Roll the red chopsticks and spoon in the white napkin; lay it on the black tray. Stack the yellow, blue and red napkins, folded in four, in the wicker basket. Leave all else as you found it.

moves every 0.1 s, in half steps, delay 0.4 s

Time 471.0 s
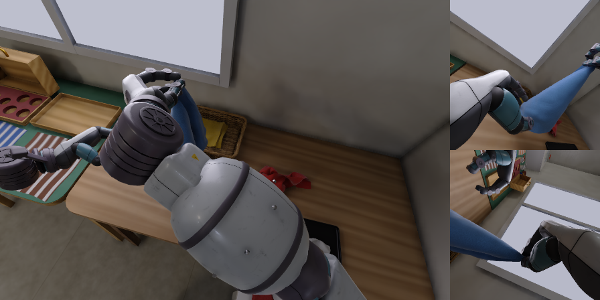C554 R481581354551529581415502553000t517552653i530563655m505563654e559603235 L439636344593533487486500401042t521473653i530410655m506411655e277598297

hold
hold
hold
hold
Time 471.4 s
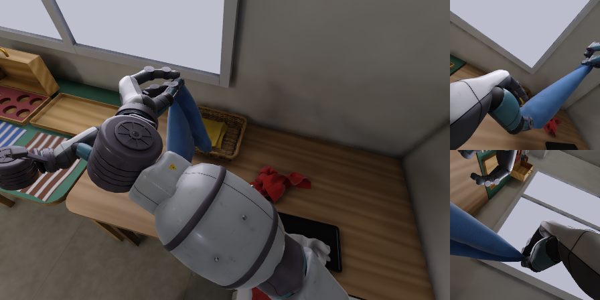C554 R480581355559520578420500560000t517552653i530563655m505563654e555608238 L439636344593533487487500401042t521473653i530410655m506411655e277598297

hold
hold
hold
hold
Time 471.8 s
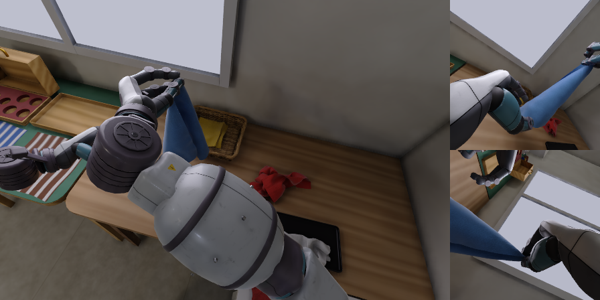C554 R480581355559520578420500560000t517552653i530563655m505563654e555608238 L439636344593533487487500401042t521473653i530410655m506411655e277598297

hold
hold
hold
hold
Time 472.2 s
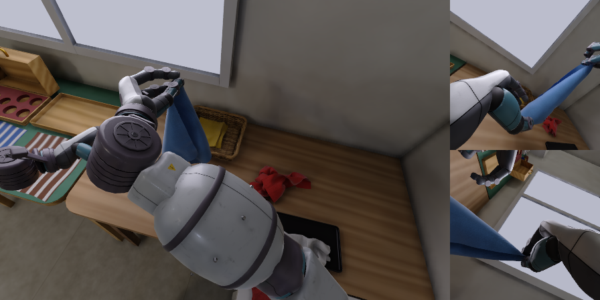C554 R480581355559520578420500560000t517552653i530563655m505563654e555608238 L439636344593533487486500401042t521473653i530410655m506411655e277598297

hold
hold
hold
hold
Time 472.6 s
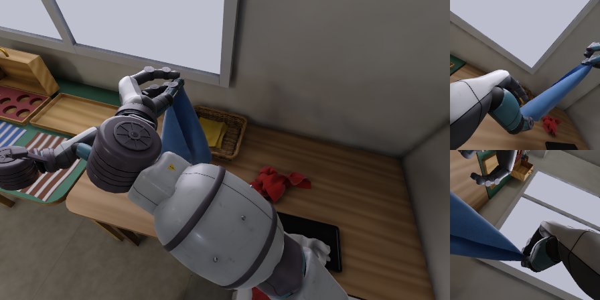C554 R480581355559520578420500560000t517552653i530563655m505563654e555608238 L439636344593533487486500401042t521473653i530410655m506411655e277598297

hold
hold
hold
hold
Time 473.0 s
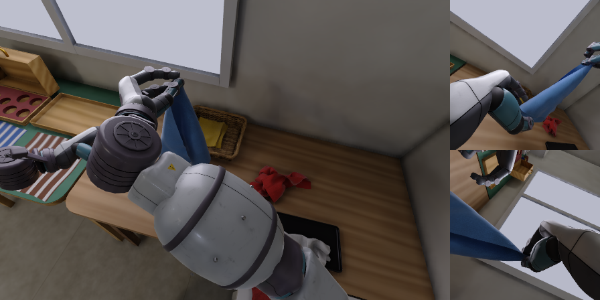C554 R480581355559520578420500560000t517552653i530563655m505563654e555608238 L439636344593533487486500401042t521473653i530410655m506411655e277598297

hold
hold
hold
hold
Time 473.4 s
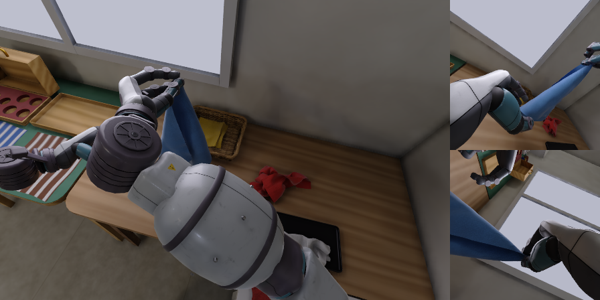C554 R480581355559520578420500560000t517552653i530563655m505563654e555608238 L439636344593533487486500401042t521473653i530410655m506411655e277598297

hold
hold
hold
hold
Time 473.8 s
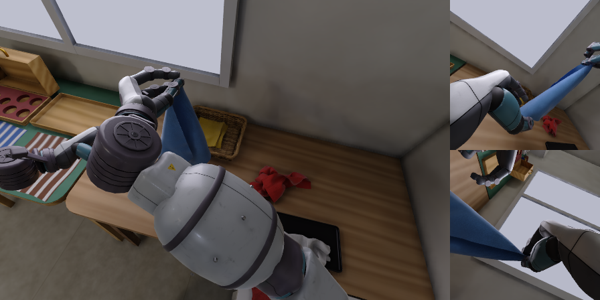C554 R480581355559520578420500560000t517552653i530563655m505563654e555608238 L439636344593533487486500401042t521473653i530410655m506411655e277598297

hold
hold
hold
hold
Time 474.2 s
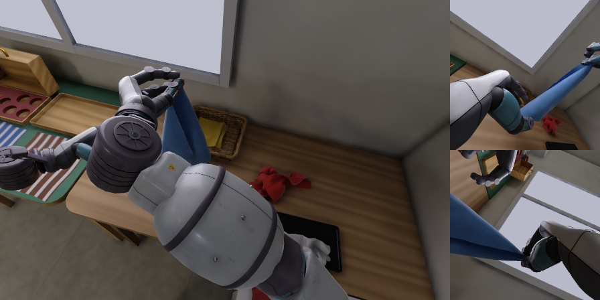C554 R480581355559520578420500560000t517552653i530563655m505563654e555608238 L439636344593533487486500401042t521473653i530410655m506411655e277598297

hold
hold
hold
hold
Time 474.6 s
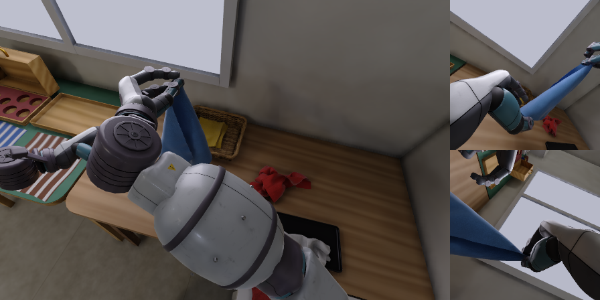C554 R480581355559520578420500560000t517552653i530563655m505563654e555608238 L439636344593533487486500401042t521473653i530410655m506411655e277598297

hold
hold
hold
hold
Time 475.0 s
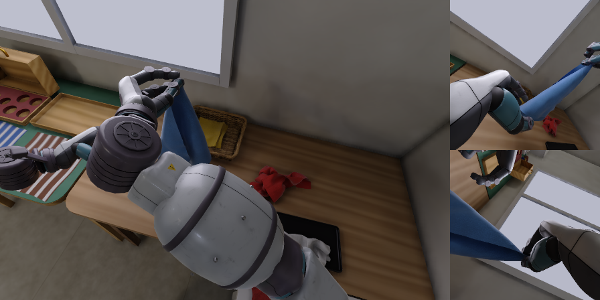C554 R480581355559520578420500560000t517552653i530563655m505563654e555608238 L439636344593533487486500401042t521473653i530410655m506411655e277598297

hold
hold
hold
hold
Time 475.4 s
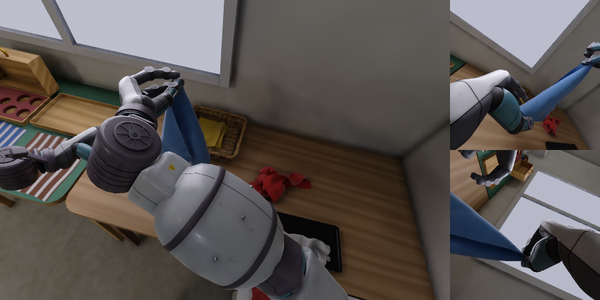C554 R480581355559520578420500560000t517552653i530563655m505563654e555608238 L439636344593533487486500401042t521473653i530410655m506411655e277598297

hold
hold
hold
hold
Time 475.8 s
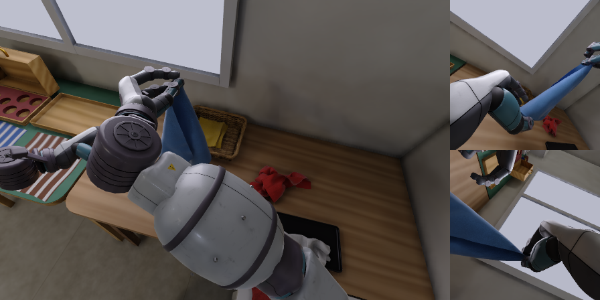C554 R480581355559520578420500560000t517552653i530563655m505563654e555608238 L439636344593533487486500401042t521473653i530410655m506411655e277598297

hold
hold
R502500499500494500500
R502498496500488500500
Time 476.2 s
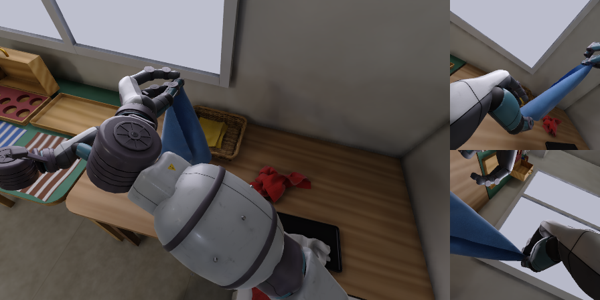C554 R480581355559520578420500560000t517552653i530563655m505563654e555608238 L439636344593533487486500401042t521473653i530410655m506411655e277598297

R504498495500484500500
R504498495500482500500
R502498496501482502500
R502498496500482500500
R502498496500482500500
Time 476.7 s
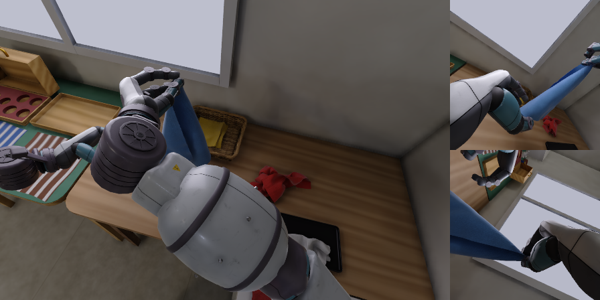C554 R480581355556520580418500557000t517552653i530563655m505563654e557608236 L439636344593533487486500401042t521473653i530410655m506411655e277598297

R504496495500482500500
R506496494501480502500
R506498494500480500500
R504498495500478500500
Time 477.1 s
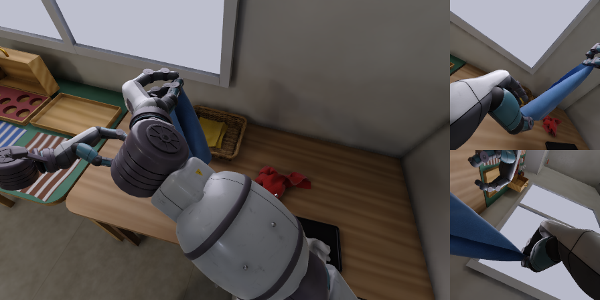C554 R480580354545520587411500546000t517552653i530563655m505563654e561607230 L439636344593533487486500401042t521473653i530410655m506411655e277598297

R504498495500478500500
R504500495498478501500
R504498495498478501500e522454467
R504496495500476500500
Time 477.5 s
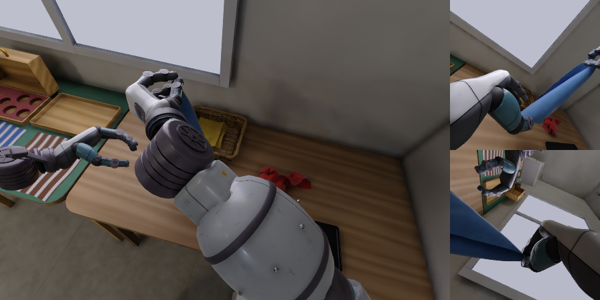C554 R480580353533520592406500533000t517552653i530562655m505563654e565604224 L439636344593533487486500401042t521473653i530410655m506411655e277598297

R504498495500476500500
R504498495500476500500
R505498497500476500500
R505498497498476501500
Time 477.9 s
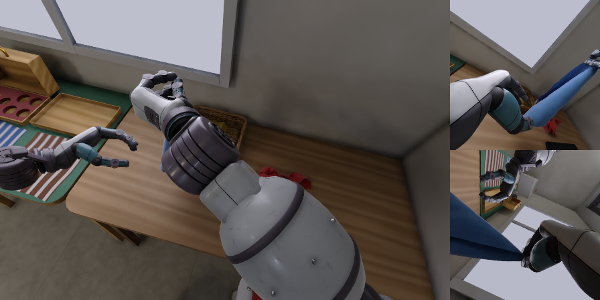C554 R480579352518520596402500518000t517551653i530562655m505563654e570597217 L439636344593533487486500401042t521473653i530410655m506411655e277598297

R505498497498478501500
R503496498500478500500
R502498496500476500500
R501498497500478500500
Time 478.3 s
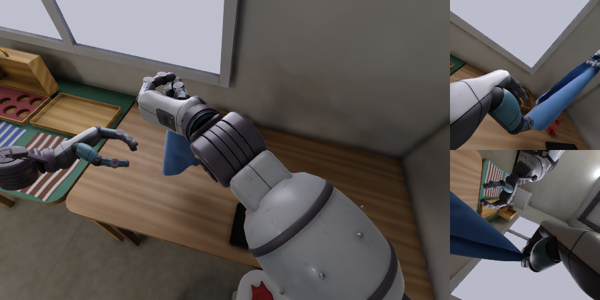C554 R480579351501520598400500501000t517551653i530562655m505563654e573587211 L439636344593533487486500401042t521473653i530410655m506411655e277598297

R502498499500480500500e487540517
R502498499500480500500
R503498498500480500500
R503500498500482500500
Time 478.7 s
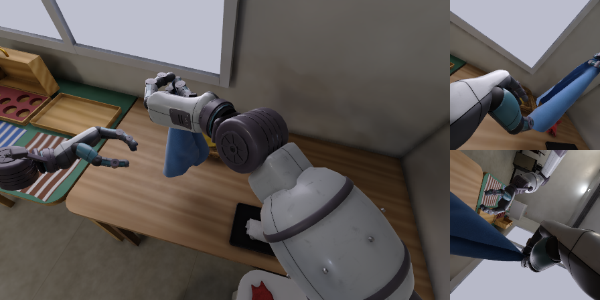C554 R481578350486520597401500485000t517551653i530562655m505563654e572593212 L439636344593533487487500401042t521473653i530410655m506411655e277598297

R503496498500482500500e491514515
R502498499500484500500
R502498499500484500500
R502500499500484500500
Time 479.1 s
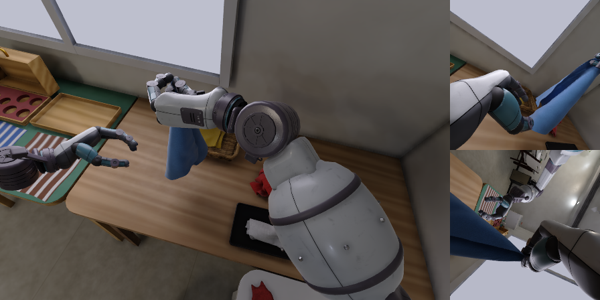C554 R481578349471520594404500471000t517551653i530562655m505563654e570601215 L439636344593533487487500401042t521473653i530410655m506411655e277597297

R502496499500486500500
R500498500500490500500
hold
hold
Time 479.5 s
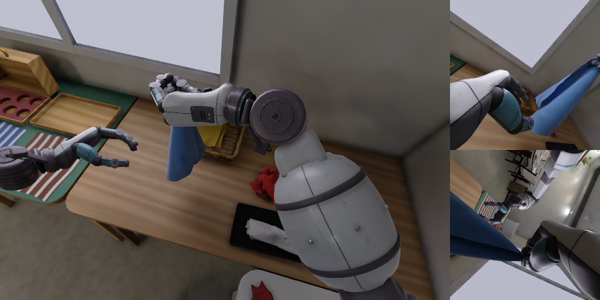C554 R481578349460520589409500459000t517551653i530562655m505563654e568605219 L439636344593533487487500401042t521473653i530410655m506411655e277597297

hold
hold
hold
hold
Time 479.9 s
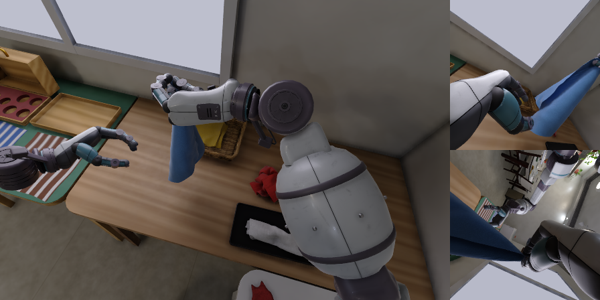C554 R481577348453520586412500452000t517551653i530561655m505563654e566606221 L439636344593533487487500401042t521473653i530410655m506411655e277597297

hold
hold
hold
hold
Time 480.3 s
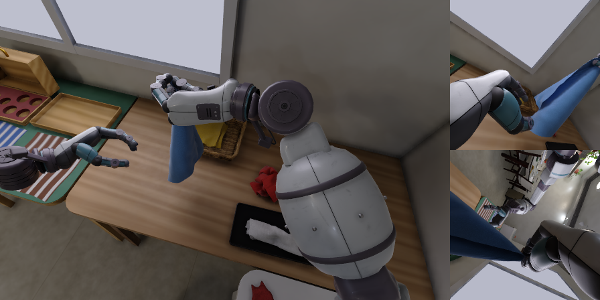C554 R481577348454520586412500453000t517551653i530561655m505563654e566606221 L439636344593533487487500401042t521473653i530410655m506411655e277597297

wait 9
L506502499500494500500t500499500i500502500m500502500
L512502497500486500500t500495500i500506500m500505500
L518502496501482497500m500505500
R502500499 L518500496501480497500t500495500m500504500
